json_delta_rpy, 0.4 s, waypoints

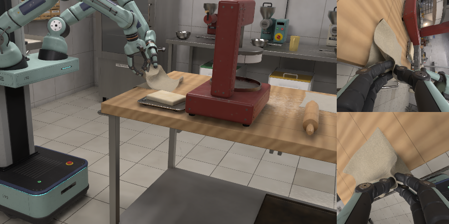R 712 107 958, 18 25 -95, -59 -75 -31, 0, tips 0 -5 175, 15 12 175, -15 9 180. L 700 284 952, 55 -69 -47, 22 -43 88, 0, tips 0 9 178, 15 -8 179, -15 -6 179. Camera 1608 -1516 1384, -39 86 -33, 90 43 5

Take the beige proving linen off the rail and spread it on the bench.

{"right": {"position": {"x": 13.3, "y": -0.9, "z": 15.8}, "rotation": {"roll": 5.7, "pitch": -1.2, "yaw": -3.8}, "thumb": {"thumb_x": 0.0, "thumb_y": 17.6, "thumb_z": -9.3}, "index": {"index_x": 0.0, "index_y": -6.0, "index_z": -2.1}, "middle": {"middle_x": 0.0, "middle_y": -22.1, "middle_z": -10.1}}, "left": {"position": {"x": 14.3, "y": -0.6, "z": 16.9}, "rotation": {"roll": -3.6, "pitch": 5.0, "yaw": 2.6}, "thumb": {"thumb_x": 0.0, "thumb_y": -24.5, "thumb_z": -12.7}, "index": {"index_x": 0.0, "index_y": 17.0, "index_z": -7.9}, "middle": {"middle_x": 0.0, "middle_y": 18.9, "middle_z": -9.2}}}
